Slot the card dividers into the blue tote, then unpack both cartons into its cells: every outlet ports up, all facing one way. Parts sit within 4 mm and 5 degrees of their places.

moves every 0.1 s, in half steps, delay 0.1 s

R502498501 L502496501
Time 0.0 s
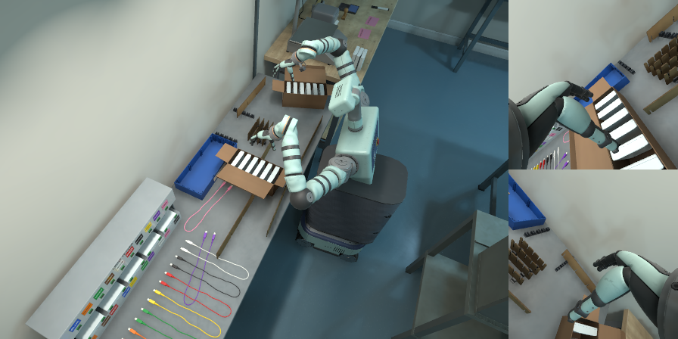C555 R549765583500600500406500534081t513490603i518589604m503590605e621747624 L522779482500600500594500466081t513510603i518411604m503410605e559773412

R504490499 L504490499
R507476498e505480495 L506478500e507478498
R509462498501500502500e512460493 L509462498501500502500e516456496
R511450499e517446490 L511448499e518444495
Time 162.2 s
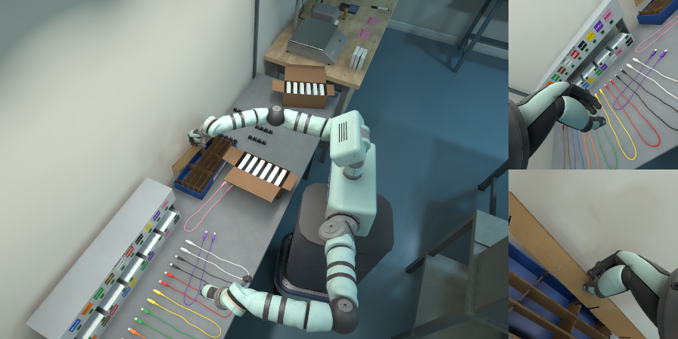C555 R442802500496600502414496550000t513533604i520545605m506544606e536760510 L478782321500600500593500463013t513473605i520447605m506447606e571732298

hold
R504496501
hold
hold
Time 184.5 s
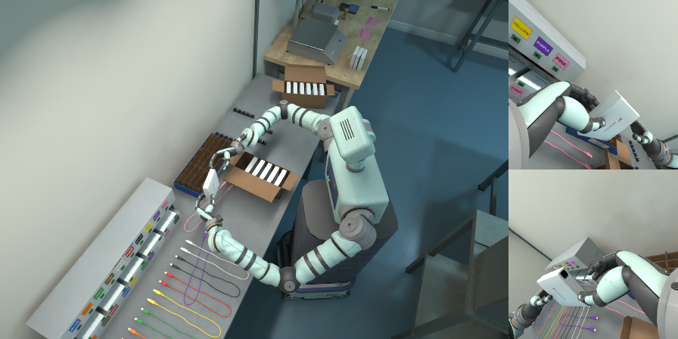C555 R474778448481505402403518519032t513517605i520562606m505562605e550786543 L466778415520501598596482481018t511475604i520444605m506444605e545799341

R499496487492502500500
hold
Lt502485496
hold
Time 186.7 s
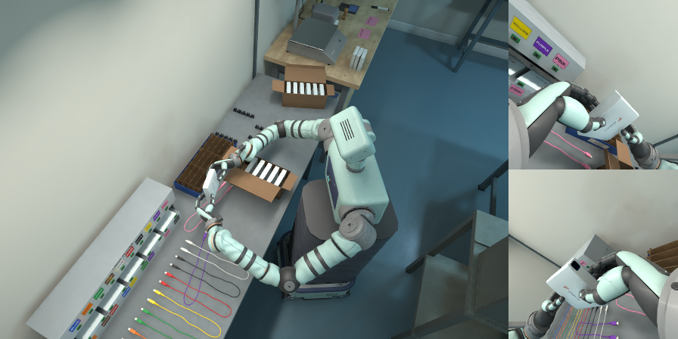C555 R471780438479492403403517519024t513522605i520557606m505559605e548802530 L466778415520501598596482481018t512474605i520444605m506444605e545799341

Rt500499500i500499500m500496500
Rm500496500
Ri499500499m500498500
Rt501508498i499494498
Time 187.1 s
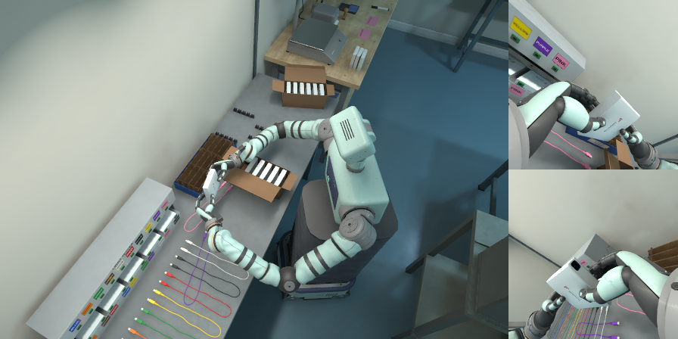C555 R471779437479492403403517519021t513522605i521555606m505555605e547802529 L467778415520501598596482480018t512474605i520444605m506444605e545799341

Rt501515496i499491498m500497498 Lt502489497i500504499m499507498
Rt501518495i499490498m500495498 Lt501496499i500501500m500502499
Rm500494497 Lt500501500i500499500m500499500
Ri498490497 Lt500501500i500499500m500499500
Rt502515496 Lt500502500i500498500m500498500
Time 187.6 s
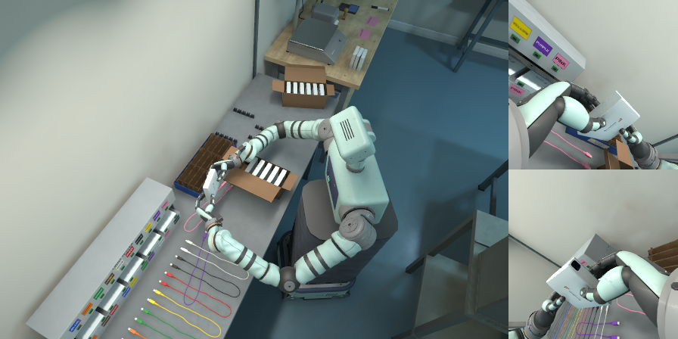C555 R471779437479492403403517519018t512524604i521554606m505555605e547802529 L467778415520501598596482480020t512476605i520443605m506443606e545799341

Lt500502500i500497500m500498500
Lt500506500i500495500m500495500
Lt501505500i500497500m500497500
Li500499500
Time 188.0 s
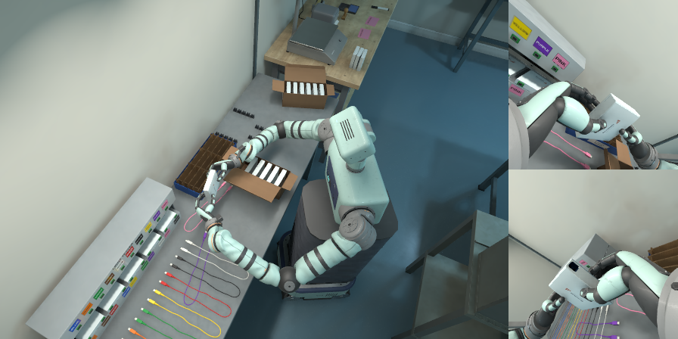C555 R471780437479492403403517519018t512524604i520553606m506554604e547803529 L467778415520501598596482481025t511478605i520440605m506441606e545799341

hold
R501496502 L503498497
R505498512 L501496488
R508498525502500501500 L498496477t500499499i500501500m500502499
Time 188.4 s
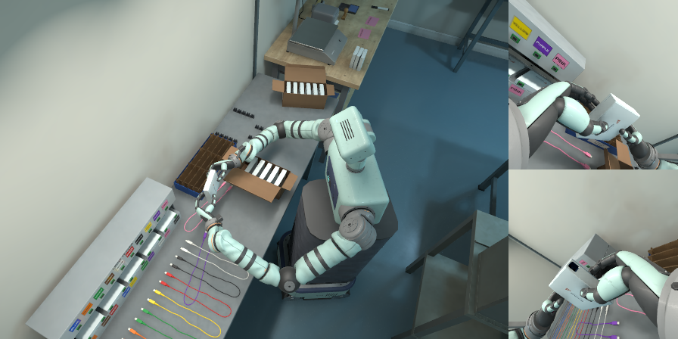C555 R471779437479492403403517519018t512524604i520553606m506554604e547802529 L467778415520501598596482480031t512482605i520439605m506439606e545799341

R504500538508500500500e508464539 L499494475498502501500
R500500546517502498500e505442551 L503492480495502503500t500499500m500501500
R498500553526504495500 L511490499488502505500
R497502557533504494500 L521488522481504509500
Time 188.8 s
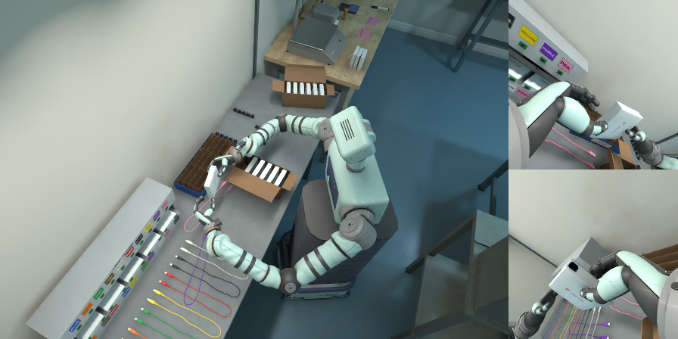C555 R471780445478498402404516521018t512523604i520553606m506554604e549795537 L466777410521503598596483480028t512481604i520440605m506440605e546797339

R494500560535504493500 L528484541476508512500
R493500562535504493500 L534482551472508513500
R493502562535504493500 L536478556469508516500
R494502560535506493500 L536478556469508516500
